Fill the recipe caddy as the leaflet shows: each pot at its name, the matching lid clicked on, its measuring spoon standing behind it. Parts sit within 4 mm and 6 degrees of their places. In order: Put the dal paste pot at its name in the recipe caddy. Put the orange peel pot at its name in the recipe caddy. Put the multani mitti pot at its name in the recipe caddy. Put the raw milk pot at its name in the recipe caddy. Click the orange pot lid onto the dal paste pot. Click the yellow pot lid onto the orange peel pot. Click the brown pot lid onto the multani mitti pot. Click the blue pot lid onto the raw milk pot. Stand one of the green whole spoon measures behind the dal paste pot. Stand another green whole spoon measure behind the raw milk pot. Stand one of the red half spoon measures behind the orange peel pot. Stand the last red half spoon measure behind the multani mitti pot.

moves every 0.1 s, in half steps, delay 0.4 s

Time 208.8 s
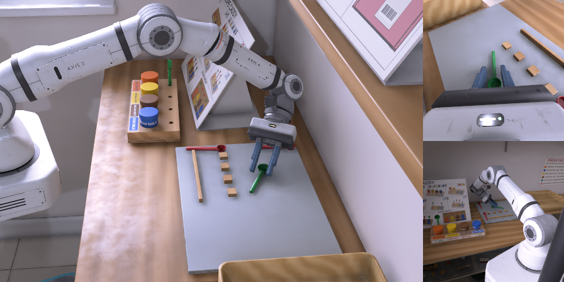C533 R528692510470559425407500537032e467610534

hold
hold
hold
hold
hold
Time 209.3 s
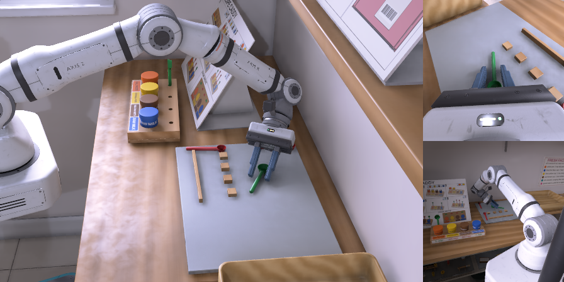C533 R527693509470559425407500537023e468610533

hold
hold
R498480500
R491462506502502500500
R472454524509508496500
R456460537517514493500
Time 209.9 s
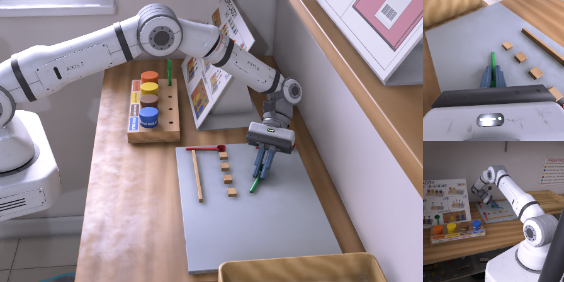C533 R527693509470559425407500537009e468610533

R453472541524520489500
R456484539528522487500
R460490538528524485500
R462490538525524483500
R462488538525522483500
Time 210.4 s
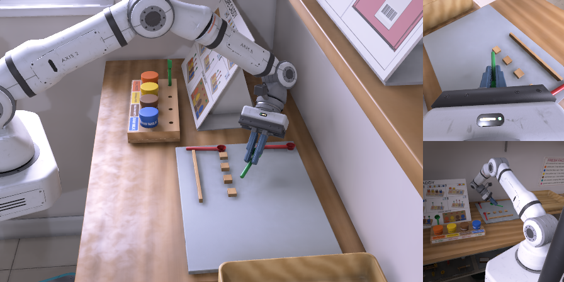C533 R521684514468567433410501543009e463599533

R462488538525522481500
R462488538525522481500
R464488537525522479500
R466488537523522480500
R466486537522522478500
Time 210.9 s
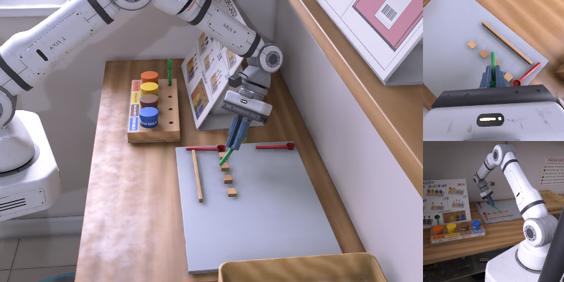C533 R510681524469585458421501561009e454582530

R466486537520522476500
R466486537520522476500
R466486537520522476500
R468486534518522476500
R468486534516522475500
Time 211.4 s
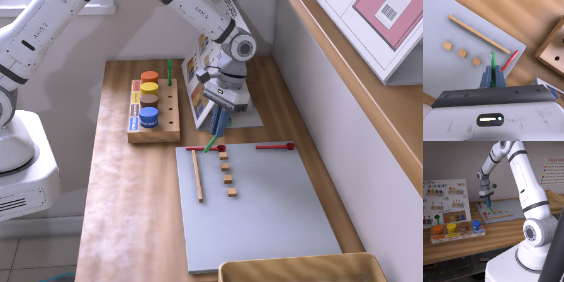C533 R501678534481597483435501576009e441567527

R468484534515522473500
R468484534515522473500
R469484532513522471500
R469484532511522472500
R471484530509522472500
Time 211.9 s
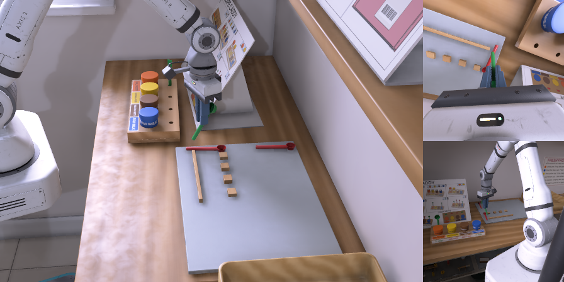C533 R492675544503600501453501588009e425555525

R474484525507518474500
R476486523506516477500
R477488520504516479500
R479488520505514481500
R483488517505512483500
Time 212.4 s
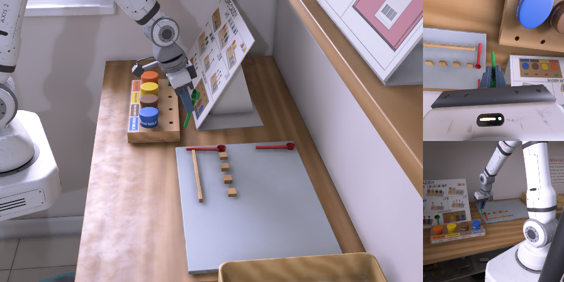C533 R484670553531595508472501596009e409547524

R483490515503512483500
R470494526503514483500
R455498541503512483500
R458510536502508487500
R479524518
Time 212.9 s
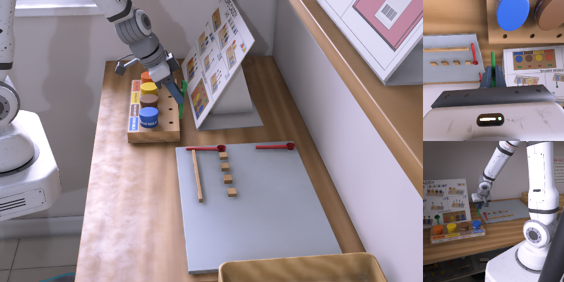C533 R478667558548587507484501599009e399544524

R497526505
R500514500
hold
hold
R502502500
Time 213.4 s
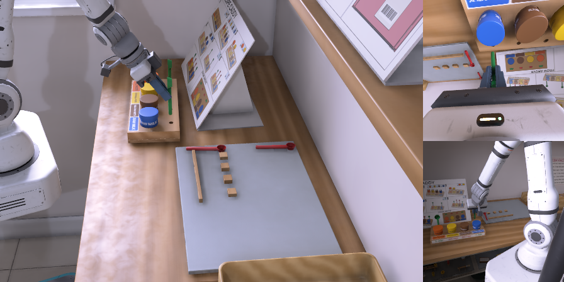C533 R470671565557582504491501600009e397545529

R502514500502502500500
R502526500
R502528500502500500500
R502524500
R500526500
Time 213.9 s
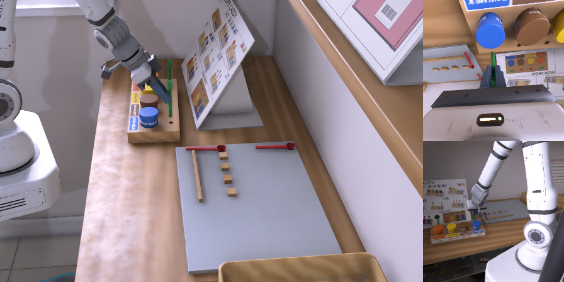C533 R470672565557582504492500600009e399545531

R500530500
R500526500
R500518500
hold
hold
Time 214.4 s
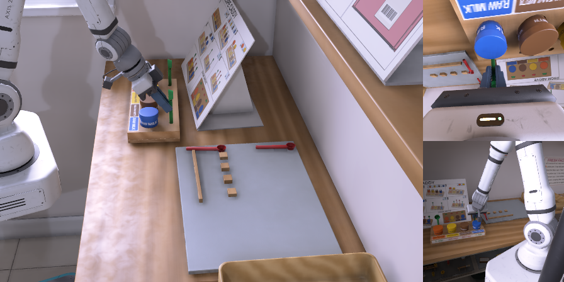C533 R470679565557582505492499600009e404548534

hold
R500504500500500500517
hold
R500502500
hold
hold
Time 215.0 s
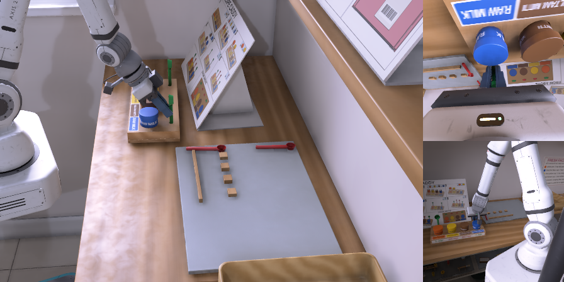C533 R470682565557582505492499600009e407550537

hold
R494490499
R483474497
R469450496500500500507
R458426494
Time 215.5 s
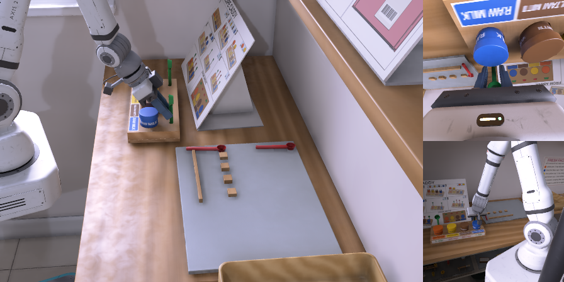C533 R470682565557582505492499600026e407550538

R467428488499500504500
R490450481498500513500
R511468482497502519500
R517478483498502523500
R514486487498500525500
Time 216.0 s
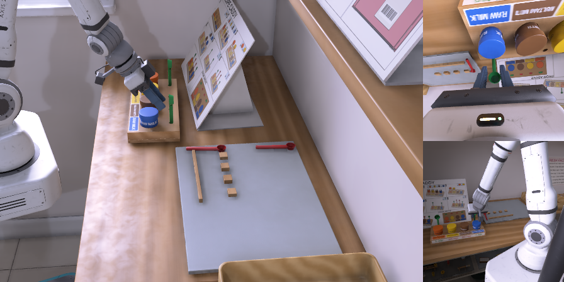C533 R465672565558582505492499600032e395544529

R514496489497500527500
R514500489498500531500
R516502489499502537500
R518502488497502539500
R521502490497500539500
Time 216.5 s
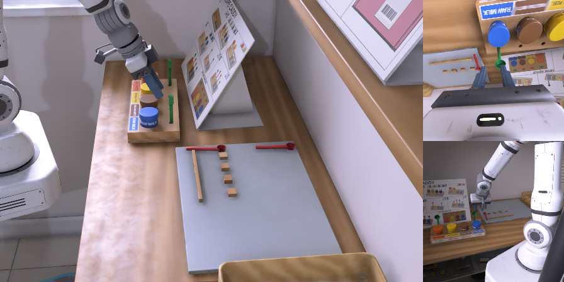C533 R465663560544590504493500600033e389542521

R522502488499500539500
R524504485499502539500
R526504485497502539500
R528504487497502539500
R530506484497502539500
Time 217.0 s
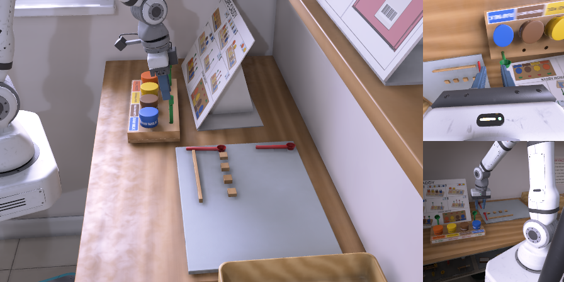C533 R471663556508600501494500600033e404546524

R534506484497502537500
R537506483499502537500
R539506482499502539500
R545508479499502539500
R553512478499502539500
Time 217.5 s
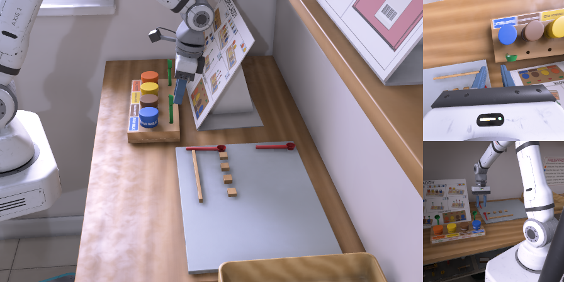C533 R477664553475597499496500600033e421553527

R562520474499502537500
R576530472498504535500
R574548472499504527500
R561568476499502514500
R538568485499502506500
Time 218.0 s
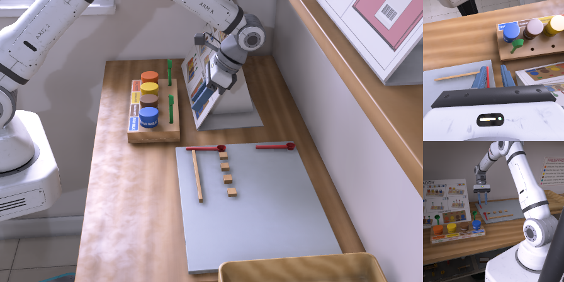C533 R489666548443582499498500600033e445571528

R517554495
R504534499
hold
hold
hold
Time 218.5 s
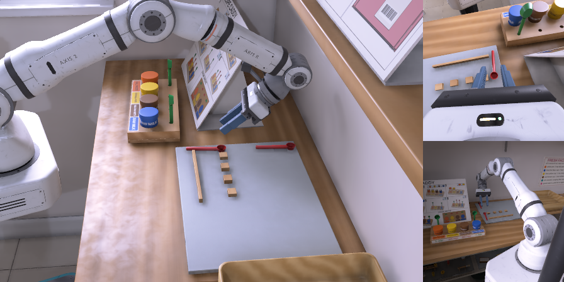C533 R506681541427568500501500600033e466603526

R498502500
R486510499500500498500
R473518499499500496500
R465530498501500494500
R463538499
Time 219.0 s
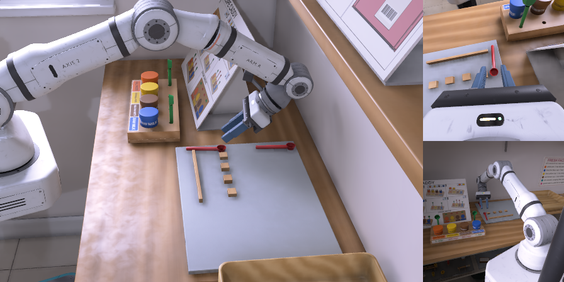C533 R506684541427569500501500600033e467603526

R467534500500500498500
R478524500500500498500
R490512500
hold
R500500500
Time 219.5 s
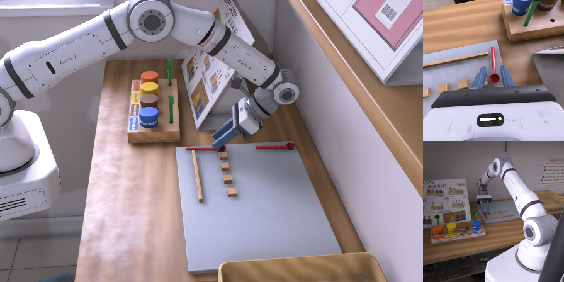C533 R500690541429571500501500600033e464598527

R500500500500500500468
hold
hold
R498500500
hold
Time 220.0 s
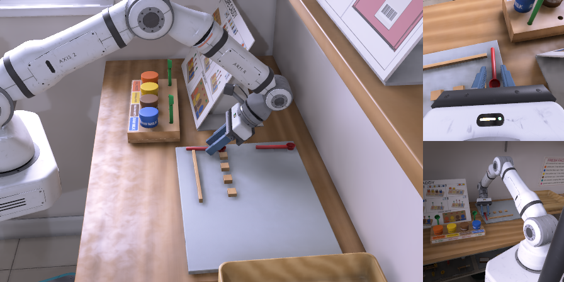C533 R497694541430571500501500600033e464597527

hold
hold
hold
hold
hold
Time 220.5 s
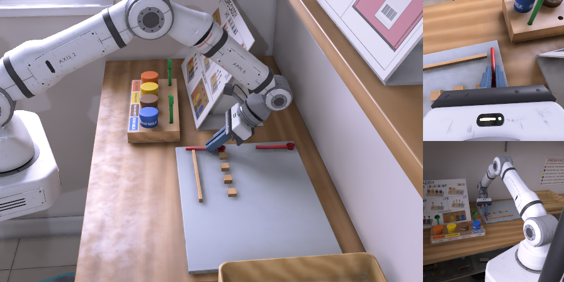C533 R496694541430571500501500600009e464597527

R500478500
R500454500
R500426500
R500406500
R498394502
R492392510500500500500
R480402532501498496500
R465420553500496488500
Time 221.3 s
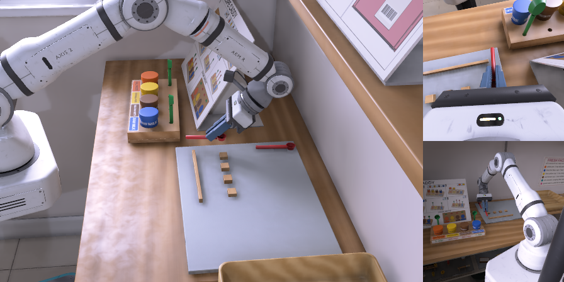C533 R497682541430572500501500600009e461592526

R454446572500496478500
R452470580500498469500
R457486577502498465500
R464496570501498463500
R469502561501498461500
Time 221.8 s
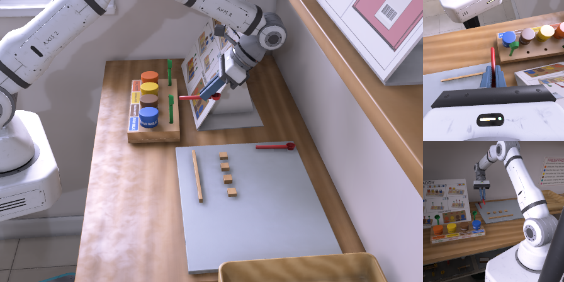C533 R491657549435576499499500600009e449576528

R471504554501498461500
R477504549503498461500
R480504546503498461500
R481504542501498461500
R483504540501498463500
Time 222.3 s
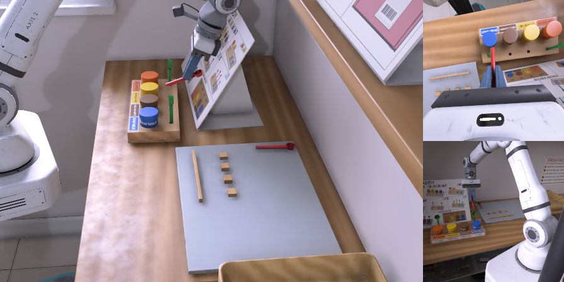C533 R481655568464593498496500600009e429559534

R485502539503498463500
R485502537503498461500
R486502535503498461500
R488502533503498461500
R490502532501498461500
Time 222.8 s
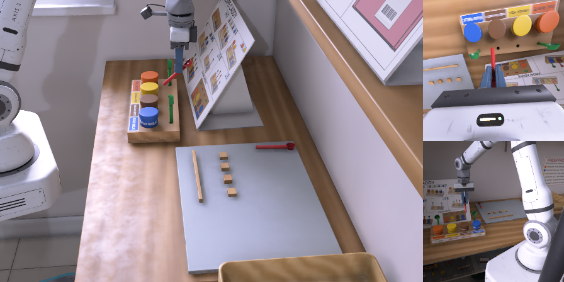C533 R475657581502600500495500600009e409550535

R490502532501498461500
R489504530503498461500
R489506528503498463500
R489508528503500463500
R489512530503500463500
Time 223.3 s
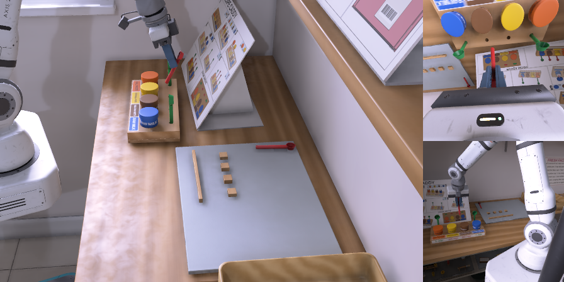C533 R472657590535594502493501600009e400547535

R488528533504498467500
R484544535503498473500
R488548525503500483500
R496540511
R500522500
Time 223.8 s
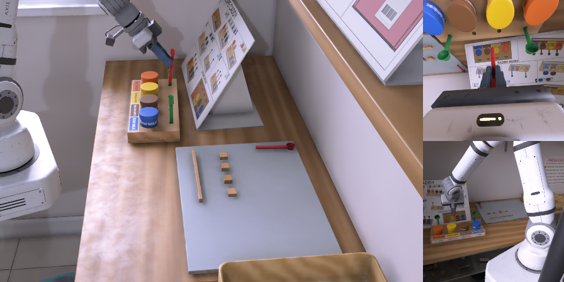C533 R469660598564577504492501600009e396547541

hold
hold
hold
hold
hold
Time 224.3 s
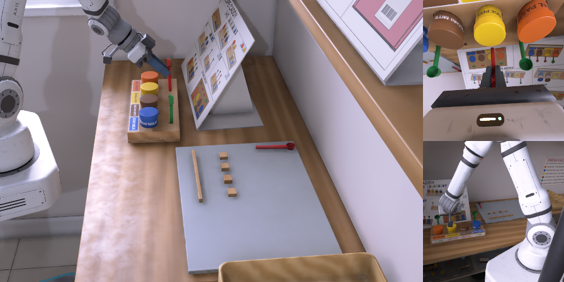C533 R467670602572570506492500600009e399553552

R500514500
R500526500500498502500
R500530500
R500526500
R500526500
R500528500
R500526500
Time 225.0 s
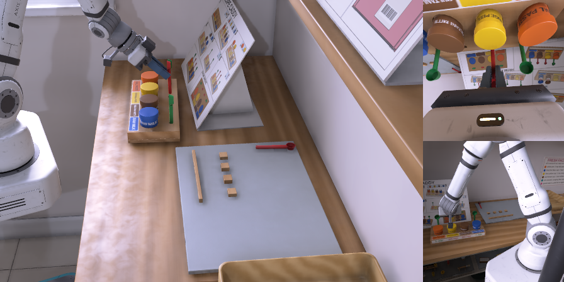C533 R467672602571570506491500600009e400554554

R500518500
R500508500
hold
hold
R500504500500500500518
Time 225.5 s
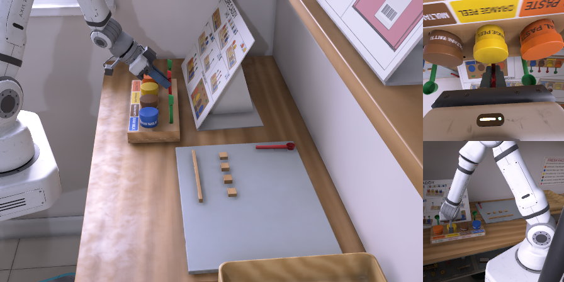C533 R467680602571570506491500600009e403557559

hold
hold
hold
hold
hold
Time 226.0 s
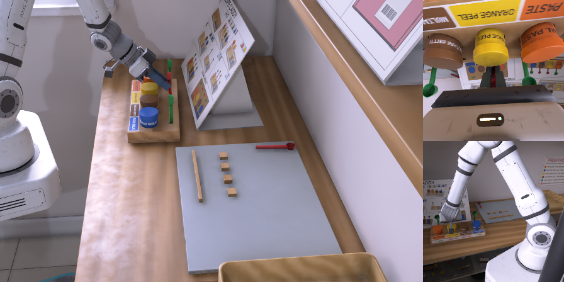C533 R467681602571570507491500600009e403558560

R494492499
R481478497
R473456489
R475436474
R496436456499500504506
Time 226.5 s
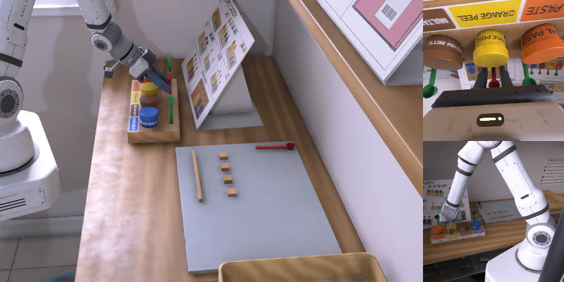C533 R467681602571570506491500600027e403558560

R531450437498500509500
R555470425499502514500
R562486417498502521500
R560494416498502525500
R560500416498500525500
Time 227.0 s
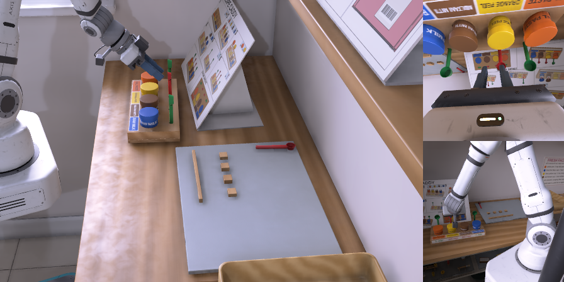C533 R463668595570571507491500600032e396550548

R558502418498500525500
R557504424498500523500
R559502432498500523500
R566502437496500523500
R575502443497500525500
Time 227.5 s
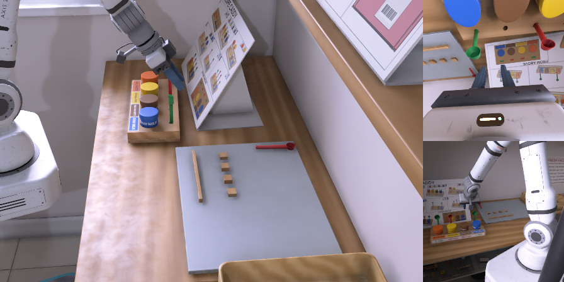C533 R480665573554584505492499600033e400546532

R585504452497500525500
R591504463498500525500
R595504472498500525500
R598502478498500525500
R598504482498500525500
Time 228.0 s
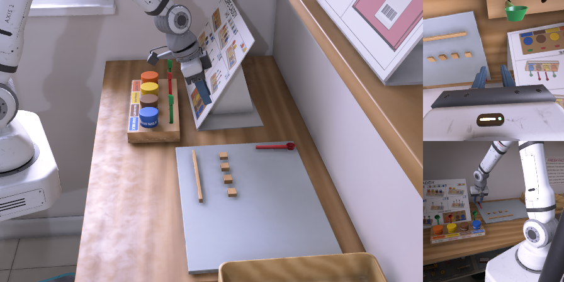C533 R498666555534594503492500600033e412549527

R599508484498500523500
R599516484498502523500
R594528480498502521500
R576548482498500513500
R554560486499500504500
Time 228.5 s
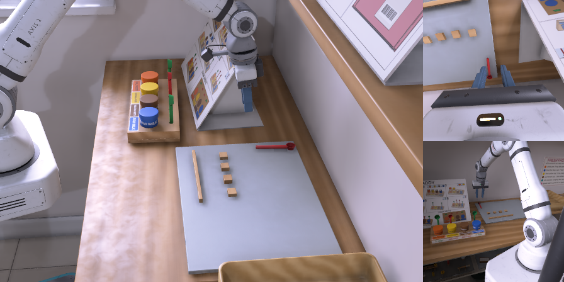C533 R524667548511599502493499600033e436563527

R527552493
R510538498500500500500
R502518500
hold
hold
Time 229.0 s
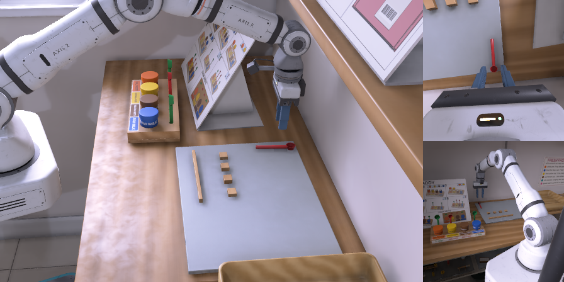C533 R544678544497600500493500600033e458588527

hold
hold
R498516500500502498500
R496532501499502496500
R496548501499502496500
R498552500501504496500
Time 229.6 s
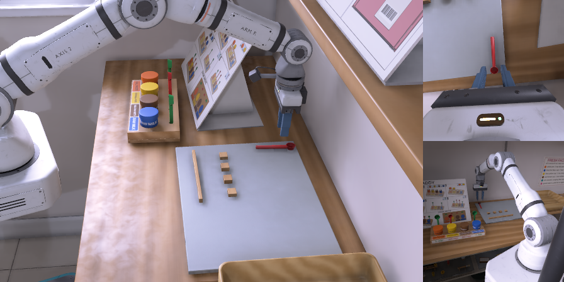C533 R545682544497600500493500600033e461591527

R498546500
R500530500
R500516500
hold
hold
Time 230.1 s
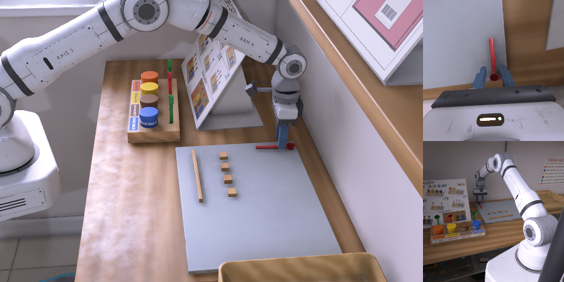C533 R544692544500600500496500600033e461593528

R500500500500500498468
hold
R500500500500500500500
hold
hold
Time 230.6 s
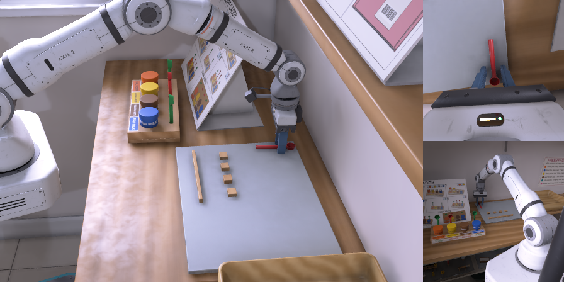C533 R544695544501600500496500600033e462595528

hold
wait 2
R497484493
R490470481500496500500
R482474461500484500500
R473490440500472500500
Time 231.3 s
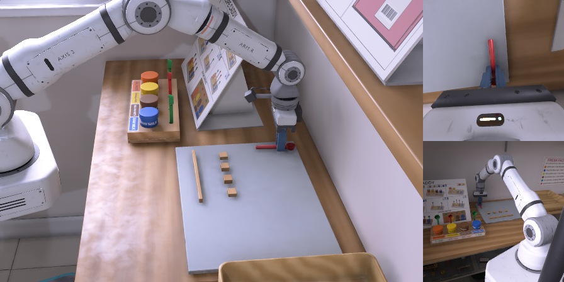C533 R544695544501600500496500600009e462595528

R471498432500464500500
R471496430500462500500
R471498432500462500500
R471500432500462502500
R469500433498464502500
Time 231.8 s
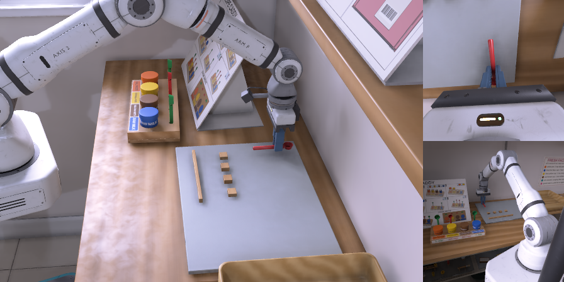C533 R541691536501600500485500599009e459588523

R471500432498464500500
R471498432500462500500
R471500430500462500500
R468502427500470500500
R468506429500478500500
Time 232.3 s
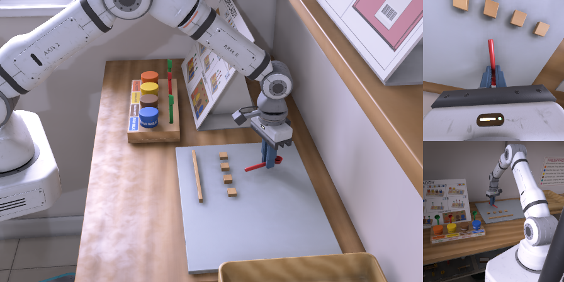C533 R533691518500600501451500587009e455581514

R479516451500488500500
R490526479
R497522496
hold
R500500500
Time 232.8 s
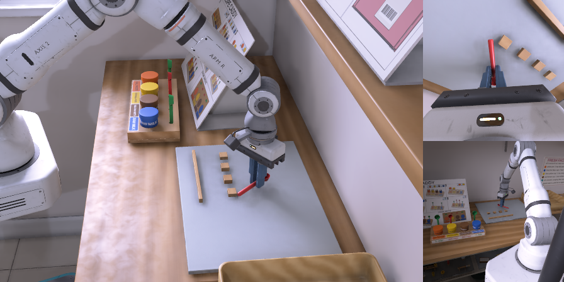C533 R525692499501600501428500569009e451576504

hold
R500500500500500500517
R500500500
hold
hold
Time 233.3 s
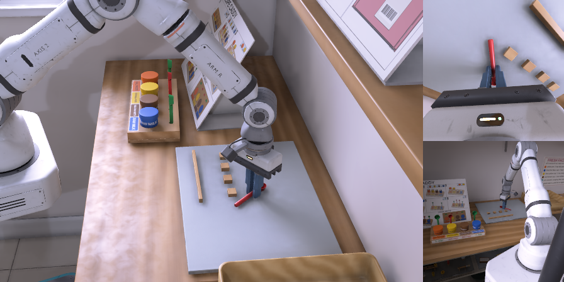C533 R524695496500600501427500568009e452577503

hold
hold
R500498500
R500484500498500500500
R502468502495500505500
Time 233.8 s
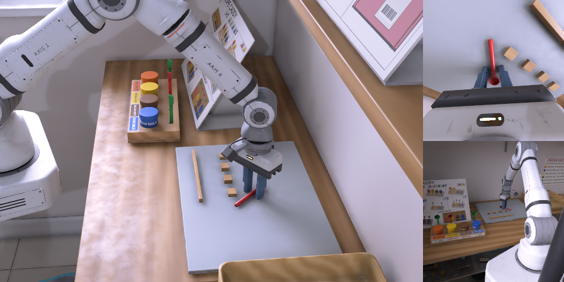C533 R524695496500600501427500568026e452577503

R500470502488500512500
R500482500479500520500
R500488498474500525500
R500486500470500526500
R500486500470498526500
R502488502472500526500
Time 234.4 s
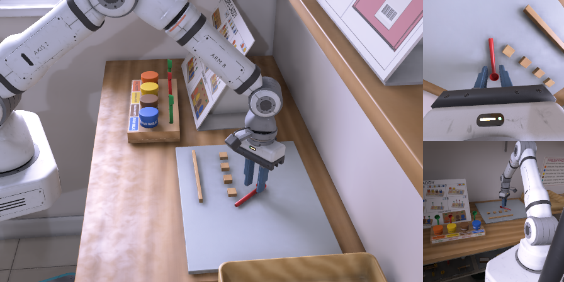C533 R524690496494600494427500568026e452577504

R502488502472500526500
R502488502472500526500
R505486507474500525500
R510486512478500522506
R515486517486498513500
